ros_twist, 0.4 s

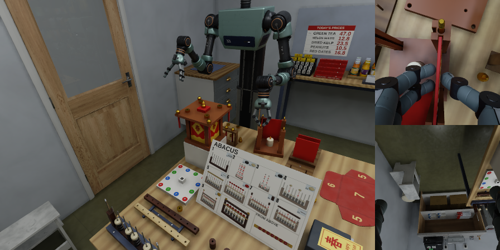R 541 -239 378, 56 0 -83, 0 100 0, 126, tips 0 -75 146, 12 74 147, -12 74 147. L 443 335 157, 30 16 -94, 31 -95 -6, 6, tips 0 12 145, 12 -10 146, -12 -10 147. Base. Camera 1465 702 795, -63 -58 -52, -64 76 -8

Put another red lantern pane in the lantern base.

right_twist: {linear: {x: 0.000, y: 0.000, z: 0.000}, angular: {x: 0.00, y: 0.00, z: 0.00}}
right_gripper: {position: 0.126}
right_thumb: {thumb_x: 0.000, thumb_y: 0.000, thumb_z: 0.000}
right_index: {index_x: 0.000, index_y: 0.000, index_z: 0.000}
right_middle: {middle_x: 0.000, middle_y: 0.000, middle_z: 0.000}
left_twist: {linear: {x: 0.000, y: -0.001, z: 0.032}, angular: {x: 0.00, y: 0.00, z: 0.00}}
left_gripper: {position: 0.013}
left_thumb: {thumb_x: 0.000, thumb_y: 0.004, thumb_z: 0.000}
left_index: {index_x: 0.000, index_y: -0.004, index_z: 0.000}
left_middle: {middle_x: 0.000, middle_y: -0.007, middle_z: 0.000}
cmd_vel: {linear: {x: 0.000, y: 0.000}, angular: {z: 0.000}}
